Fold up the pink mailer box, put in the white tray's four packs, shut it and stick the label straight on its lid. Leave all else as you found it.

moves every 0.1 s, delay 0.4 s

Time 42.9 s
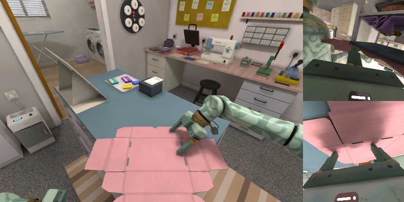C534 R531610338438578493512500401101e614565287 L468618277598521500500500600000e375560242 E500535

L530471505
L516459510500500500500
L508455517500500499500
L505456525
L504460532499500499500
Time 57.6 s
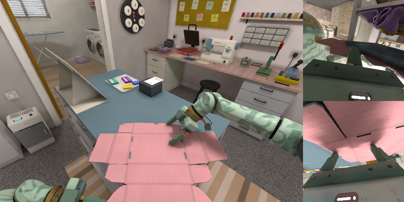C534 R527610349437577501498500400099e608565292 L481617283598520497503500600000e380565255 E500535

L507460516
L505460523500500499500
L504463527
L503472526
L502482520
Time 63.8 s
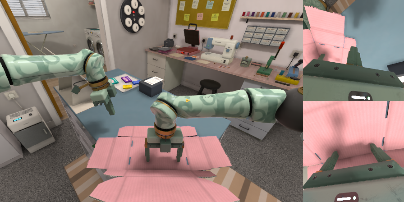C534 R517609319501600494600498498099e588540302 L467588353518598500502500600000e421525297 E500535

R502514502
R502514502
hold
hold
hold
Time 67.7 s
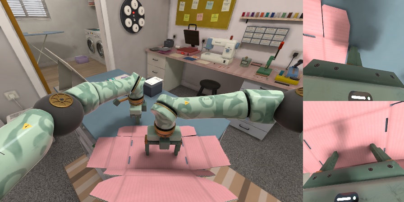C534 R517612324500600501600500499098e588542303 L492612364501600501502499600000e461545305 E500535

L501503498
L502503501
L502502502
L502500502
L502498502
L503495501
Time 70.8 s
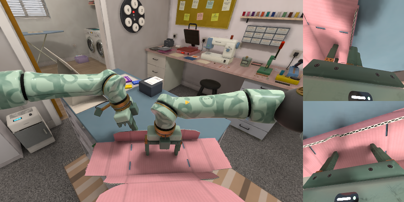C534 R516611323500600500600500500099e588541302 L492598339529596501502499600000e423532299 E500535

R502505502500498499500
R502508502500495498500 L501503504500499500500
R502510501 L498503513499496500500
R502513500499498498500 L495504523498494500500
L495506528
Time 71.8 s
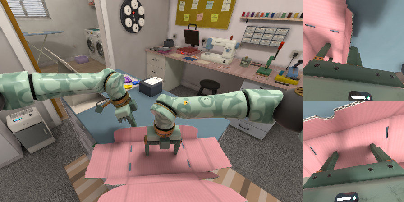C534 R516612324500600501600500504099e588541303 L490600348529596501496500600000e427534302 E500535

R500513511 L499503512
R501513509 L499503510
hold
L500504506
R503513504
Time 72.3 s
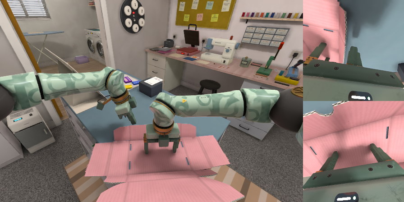C534 R515612327499600500600501505099e586542303 L489600353529596502495500600000e429536303 E500535

hold
hold
hold
R503513503
hold
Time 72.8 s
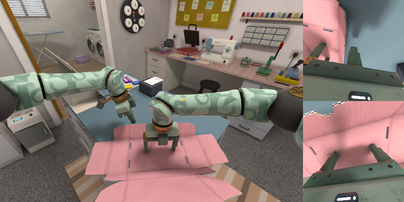C534 R515612328499600500600501506099e585542304 L489600354529596502495500600000e430536303 E500535

L500503505
hold
L501503505
hold
R503509502
R504502500500500497500
R510498498
R517497495
R516500495 L497504501500500499500
R510507499 L489509499500500496500
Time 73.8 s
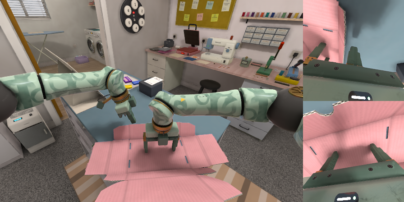C534 R515611327500600500600500506099e586541303 L489600354529596501495500600000e430536302 E500535

R503511502 L480516497500499493500
R501513502 L473520495500499490500
R502515501 L473520495501500490500
R502515501499500498500 L479517498500500492500
L487510494500500495500
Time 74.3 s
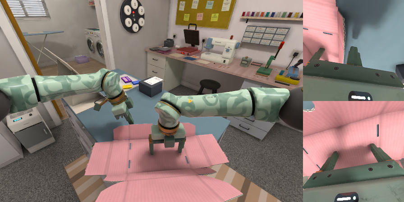C534 R521611325501600501600499506098e590540302 L484603352535594502494500600000e423538300 E500535

L494502485
L500496476
L505493470499500502500
L513492469498500505500
L522493474498500507500
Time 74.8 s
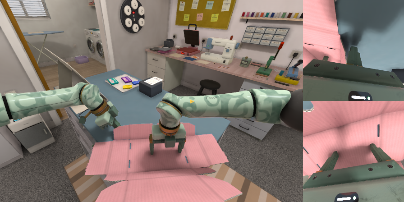C534 R521612326499600500600500506098e591541302 L474608347546589503494500600000e408544294 E500535

L531496483498500507500
L537500495498500507500e513488508
L535504507499501506500e518491510
L529507516499501504500
L521507519499500503500
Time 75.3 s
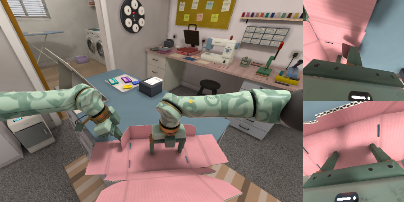C534 R521612326500600501600500506098e591541302 L482604332538592503493500600000e407538293 E500535

L514507521
L508506518500500501500
hold
L501503505
L501503504
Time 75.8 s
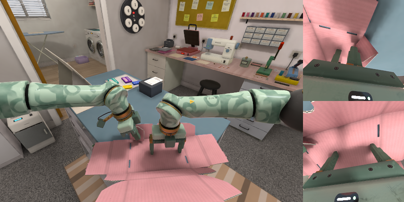C534 R521612326500600501600500506098e591541302 L496606337531595501494501600000e424537301 E500535

hold
hold
hold
L492498494500500499500
L481493485500500497500
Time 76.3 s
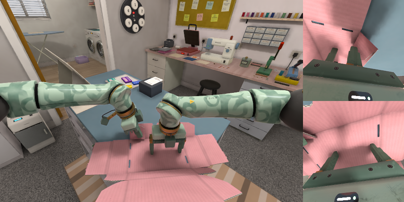C534 R521612326499600501600500506098e591541302 L496606339531595502494500600000e425537302 E500535

L465494486500500496500
L454498490500500495500
L452502485500500490500
L456504476501500485500
L460504468501500481500
L466503463501500480500
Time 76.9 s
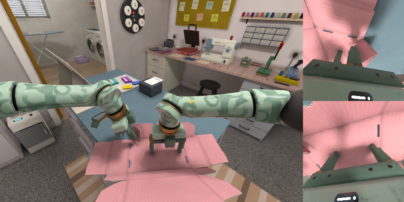C534 R521612326499600501600501506098e591541302 L485603333535594502494500600000e409536294 E500535

L477506456501500480500
L489510451501500482500
L497513448501500483500
L504514451501501484500
L522512469500501489500
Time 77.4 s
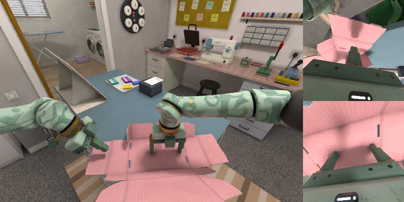C534 R521612326499600501600501506098e591541302 L464603316562578504493500600000e381546265 E500535

L540509488499500494500
L543507499e504503514
L533504504499501500500
L516500514498501505500
L503497524497501509500
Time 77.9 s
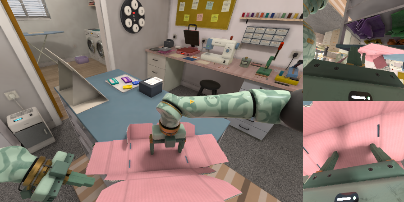C534 R521612326499600501600500506098e591541302 L467608293581558505494499600000e376551251 E500535

R501515500499500497503 L503494533496502513500
R501515500499500497503 L506490536495504515500
L514489534493505515500
L521490529492506514500
L529493519492505513500
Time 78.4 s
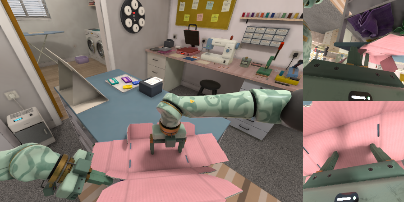C534 R521612326499600501600500506098e591541302 L476608299576564503495502600000e381548266 E500535

L535498509493505512500
L533504500494504509500
L527509493496502507500e513492509
L521511490498500505500
L515511492499500504500
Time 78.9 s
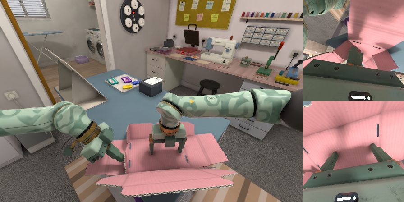C534 R521612326500600501600500506101e591541302 L487602311557582487503514599000e401540289 E500535

L508508497
L503505501
hold
hold
hold
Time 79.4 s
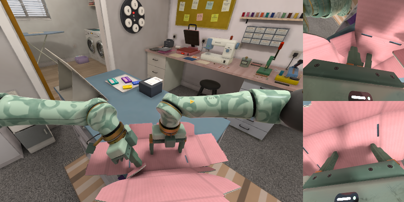C534 R521612326499600501600500506101e591541302 L498605306546587482504519598000e412538296 E500535

hold
hold
L500502503
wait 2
L500503503
hold
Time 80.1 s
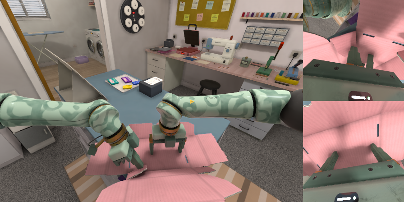C534 R521612326499600501600500506101e591541302 L498606306547587482504519598000e411538296 E500535

hold
hold
L492497510500500498500
L481491515501499496500
L467490514503498495500
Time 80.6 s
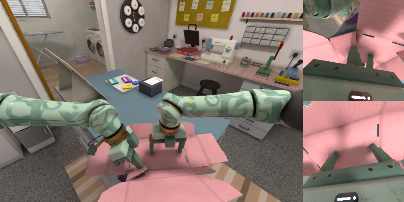C534 R521612326499600501600500506101e591541302 L498605306547587482504519598000e411538296 E500535

L458493511506497496516
L458491515508496503500
R501512500499500497496 L465486523510497512535
R502501501 L482480529511506518500
R505486502499500497466 L498478529511517520515
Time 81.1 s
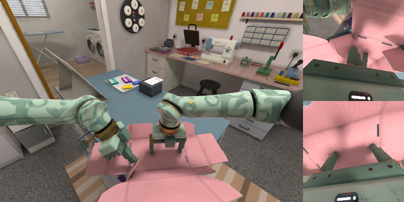C534 R521612326499600501600501506101e591541302 L488601310552584486503515599000e399538287 E500535

R509464504 L513482520511528517500
R513449505500501500468 L522486509511537513514e521474509
R518450511499509502500 L526490504510541511500
R523459520497518504489 L528494505509541510514
R526477529495529506500 L529500506507541509500
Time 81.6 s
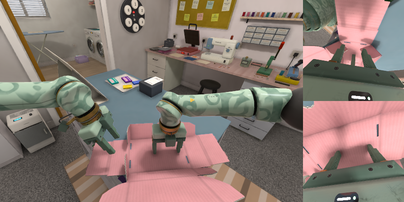C534 R522607325501600500600499506063e592536300 L477591320531595499515496599053e405524288 E500535

R527492535494539508488 L531507506505542509514
R528500538494543508500 L531514505504542508500
R528502540494544508489 L531519505503541508505
R527505539494544509500 L525527504502532506500
R524510537493543510500 L518537504501521505500
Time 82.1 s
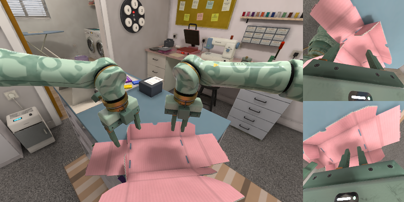C534 R533585334493600496596506473012e601530297 L491587322511599499580492560094e428516297 E500535

R516525532490540511500 L510541504501510503500
R509538527488538513500 L506540503500503502500
R505538520490529511500 L503532503
R503529514493520508500 L502523503
R501516508496510504500 L501518502
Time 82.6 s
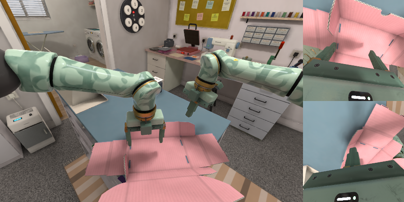C534 R546587353472596497545510411000e604540296 L503600323498600499600502507100e445523303 E500535

L500515502
L500514502
R501504505500500500500
R501504505
hold
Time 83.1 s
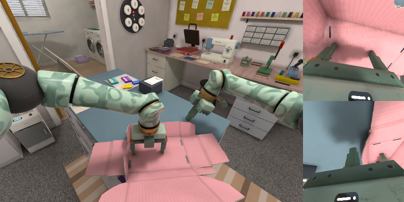C534 R548600360457590497506500400000e603549297 L504612323499600500600501506100e447530304 E500535

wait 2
R502503505
R502504505
hold
R501503505
hold
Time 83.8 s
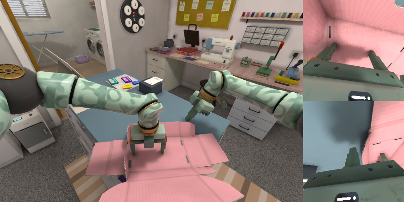C534 R548601360457590498506500400000e603550297 L504612324499600500600501506100e447530305 E500535

hold
R515503502499500504500
R529503498499499507510
R537504486498499511509
R536505473498499514522
R528506458498499515500
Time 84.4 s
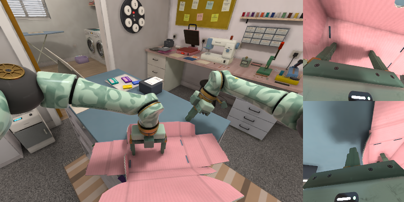C534 R549601360457590498506500400000e605550297 L504612324499600500600501506100e447530305 E500535

R516505447498499515520
R509506441498500515500
R506508440498500515514
R504509440497499515500
R501509444497499514504
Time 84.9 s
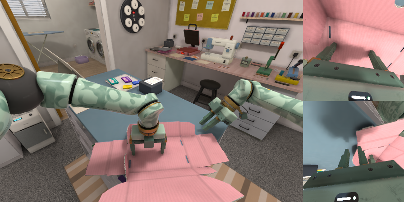C534 R565602345438578496507500400038e628556278 L504612324499600500600501506100e446530305 E500535

R490509458498499510500
R477509473499500507500
R469509488e498501503
R470509497
R479510501
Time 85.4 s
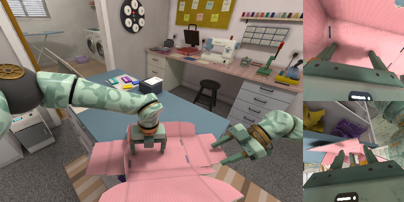C534 R566605313421561495507500400058e642558253 L504612324499600500600501506100e446530305 E500535

R489512501
R497509503
R501506503499499500500
hold
hold
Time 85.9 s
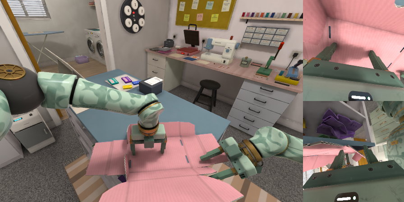C534 R552609307418557495507500400058e641561256 L504612324499600500600501506100e447530305 E500535

R502505504
R502506507
R501506514
R501505521499500499500
R501500526499500493500
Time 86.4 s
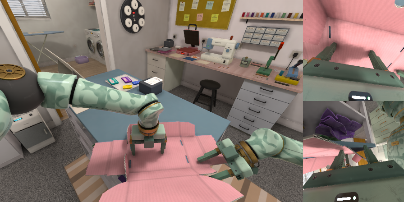C534 R551610308418557494507500400058e640562257 L504612324499600500600501506100e447530305 E500535

R501493528499499487500
R495488528498497485500
R489488527496495484500
R482490522495494485500
R475493515495495486500
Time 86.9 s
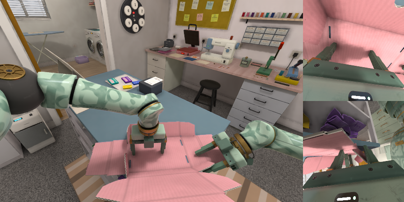C534 R550608317423564493508499400058e637561264 L504612324499600500600501506100e447530305 E500535

R471498505495495487500
R471503496495496489500
R475507490496497491500
R479510488498498493500
R484512488499499495500
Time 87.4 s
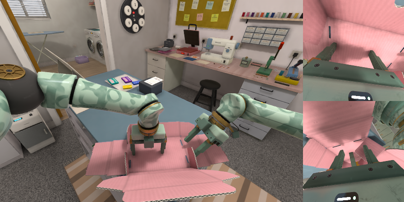C534 R539602324444581480516487402058e623555284 L504612324499600500600501506100e447530305 E500535

R489512491499500497500
R495508496
R499505501500500500500
hold
R501503503
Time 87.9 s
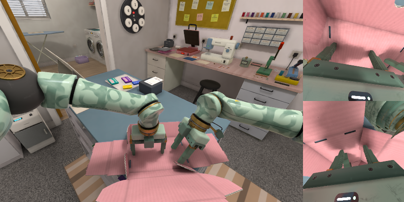C534 R528606317455586476517481403058e615555290 L504612324499600500600501506100e447530305 E500535

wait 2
R503500517503502498482
R505498532507503495460
R507496547511505493460
R512495552513506492472
R527494541510504494500
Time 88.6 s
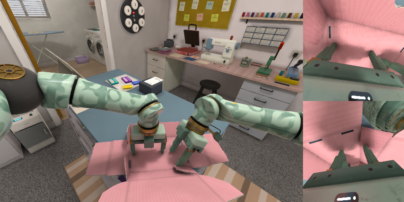C534 R528606317455586476517482403058e615555290 L504612324499600500600501506100e447530305 E500535

R541494523506502497500
R545489508e521482487
R541484498500501501529
R539491494498501508500
R537503496498500516540
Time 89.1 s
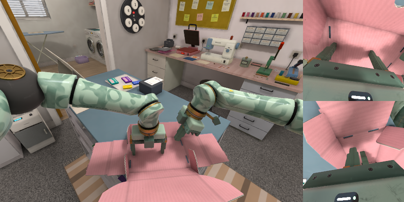C534 R537602337465593496508498400000e615548291 L504612324499600500600501506100e447530305 E500535

R535516506497499522529
R529523520497500524507
R517523536498500520500
R504519545498500515500
R486515536499500509500
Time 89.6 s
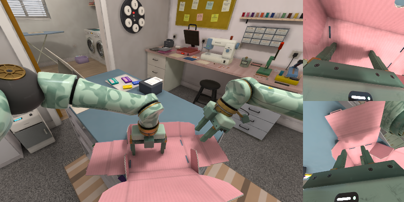C534 R558598335450587497507500400058e629550278 L504612324499600500600501506100e446530305 E500535

R472512519500500504500
R468510508
R472510503
R481511502
R490512502
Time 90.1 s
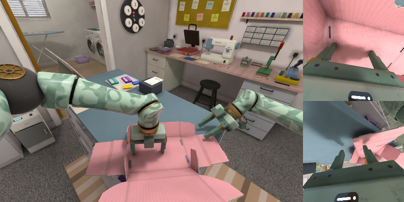C534 R559606349427568495507500400056e619560286 L504612324499600500600501506100e447530305 E500535

R497509503
hold
hold
R502506496
R503505487
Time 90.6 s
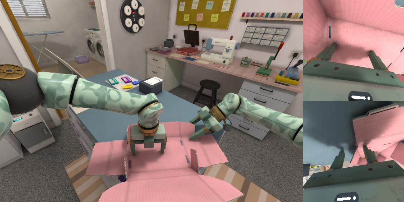C534 R548610349427568495507500400056e616563287 L504612324499600500600501506100e447530305 E500535

R505502484500500495500
R505497484500500489491
R500491482501499483500
R495487481501499479486
R486489483502500480500
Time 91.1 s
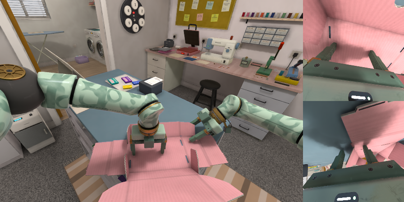C534 R548610345428569495507500400056e620562284 L504612324499600500600501506100e447530305 E500535

R479493487501500484496
R473499494500500488500
R470502503500500491500
R471506510500499495500
R476507516500499497500e464491523
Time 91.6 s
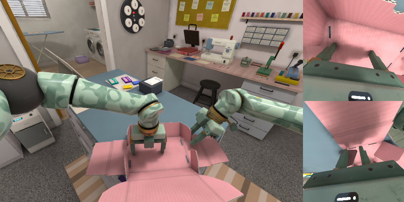C534 R544604334453588497507501400030e622550285 L504612324499600500600501506100e447530305 E500535

R482509518500500498500
R487508517500500498500
R494506512
hold
hold
